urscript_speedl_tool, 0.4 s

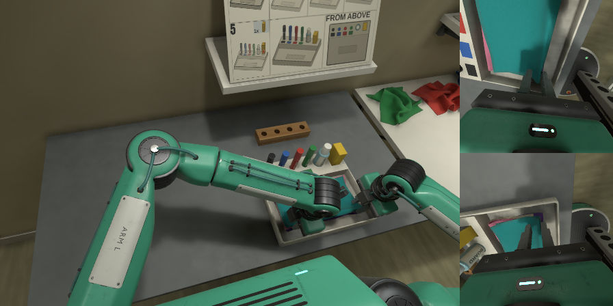R 436 747 338, -3 99 10, 26 10 -96, 20. L 234 747 284, -3 99 10, 26 10 -96, 20. Base. Camera 1601, 5 82 57, 100 -6 0

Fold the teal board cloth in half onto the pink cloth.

speedl(in_tool([0.001, -0.011, -0.079, -0.05, -0.01, 0.00]), a=5) # right
rq_move(195) # right
speedl(in_tool([-0.001, -0.013, -0.079, -0.06, 0.01, 0.00]), a=5) # left
rq_move(190) # left
set_base([0.000, 0.000, 0.000])
